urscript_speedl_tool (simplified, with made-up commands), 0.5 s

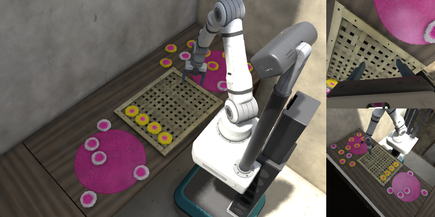R 168 1263 1125, -10 99 -12, 99 9 -9, 90. Base. Camera 1360, 0 80 60, 100 -1 0

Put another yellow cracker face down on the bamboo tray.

speedl(in_tool([0.116, 0.210, -0.020, -0.05, 0.56, 0.10]), a=5)
rq_move(46)
set_base([0.000, 0.000, 0.000])
